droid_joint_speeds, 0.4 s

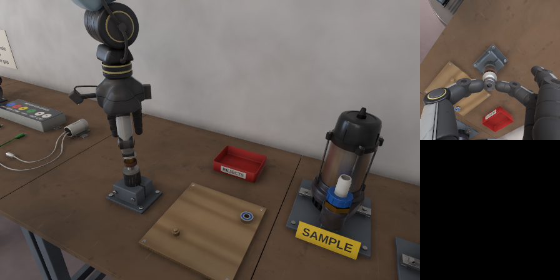R joints 2 19 -12 135 8 27 -67, 492 -103 917, 0 0 -100, 69 72 -1, 21, tips 0 -24 157, 30 95 176, 0 20 159, -30 94 176. Torso joints 488. Camera 83 -557 1274, 76 42 -50, 50 -87 3

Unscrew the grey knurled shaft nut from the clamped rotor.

[0.45, -0.02, 0.49, 0.00, -0.33, -0.01, -1.52, 0.96, 0.000, 0.000, 0.000, 0.000, 0.000, 0.000, 0.000, 0.000, 0.000, 0.000, 0.000, 0.000, -0.001]
